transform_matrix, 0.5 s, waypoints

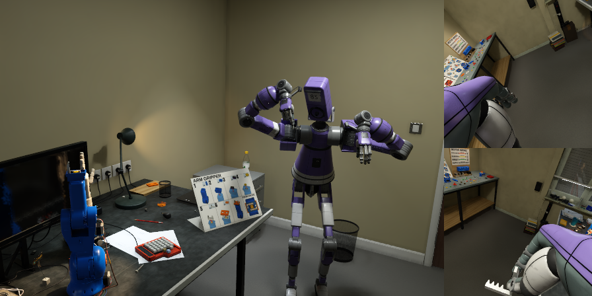R 393 -183 589, 9 33 -94, 97 -26 0, 1, tips 15 35 125, 16 58 126, 7 44 68, -10 41 61. L 430 171 423, 0 0 -100, -100 0 0, 96, tips 15 12 123, 21 -106 124, 4 -106 125, -13 -107 122. Base. Camera 2346 -280 908, -96 -14 -23, -15 99 1
right matrix: 0.244 0.966 0.087 0.393 0.909 -0.259 0.327 -0.183 0.339 0.000 -0.941 0.589; gripper: 0.001; thumb: 0.015 0.035 0.125; index: 0.016 0.058 0.126; middle: 0.007 0.044 0.068; ring: -0.010 0.041 0.061
left matrix: 0.001 -1.000 0.002 0.430 -1.000 -0.001 0.001 0.171 -0.001 -0.002 -1.000 0.423; gripper: 0.096; thumb: 0.015 0.012 0.123; index: 0.021 -0.106 0.124; middle: 0.004 -0.106 0.125; ring: -0.013 -0.107 0.122
base: 0.000 0.000 0.000

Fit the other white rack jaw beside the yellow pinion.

right matrix: 0.244 0.966 0.088 0.393 0.909 -0.259 0.327 -0.182 0.338 0.000 -0.941 0.590; gripper: 0.000; thumb: 0.016 0.041 0.123; index: 0.017 0.051 0.124
left matrix: 0.001 -1.000 0.001 0.430 -1.000 -0.001 0.000 0.172 0.000 -0.001 -1.000 0.423
base: 0.103 0.065 0.119
